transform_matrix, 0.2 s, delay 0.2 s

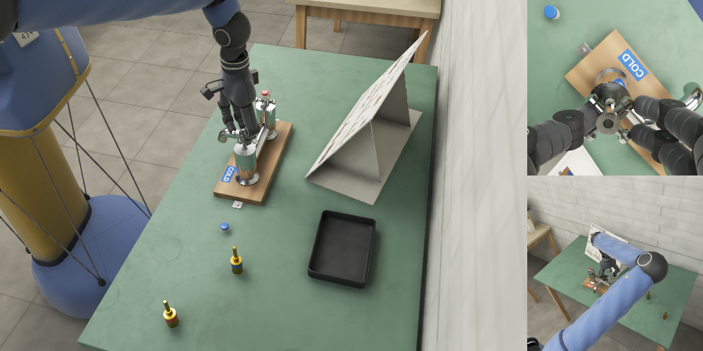R 737 -168 178, 1 0 -100, -64 77 0, 31, tips 0 -27 176, 15 26 178, -15 26 178. Base. Camera 977 -978 894, -16 68 -72, 98 20 -3
matrix: -0.771 -0.637 0.009 0.737 -0.637 0.771 0.003 -0.168 -0.009 -0.004 -1.000 0.178; gripper: 0.031; thumb: 0.000 -0.027 0.176; index: 0.015 0.026 0.178; middle: -0.015 0.026 0.178
base: 0.000 0.000 0.000

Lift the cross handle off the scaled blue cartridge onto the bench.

matrix: -0.771 -0.636 0.007 0.779 -0.636 0.771 0.000 -0.184 -0.005 -0.005 -1.000 0.198; gripper: 0.016; thumb: 0.000 -0.018 0.174; index: 0.015 0.020 0.176; middle: -0.015 0.018 0.176
